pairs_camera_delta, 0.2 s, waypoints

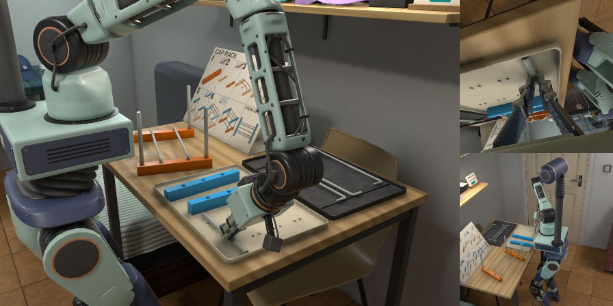R 0 160 861, -35 48 80, -85 20 -49, 11. Base. Camera 498, 0 -93 -37

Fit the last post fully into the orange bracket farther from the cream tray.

position x=+0 y=-3 z=-1 grip=-11 | base forward=+0 left=+0 turn_left=+0.0
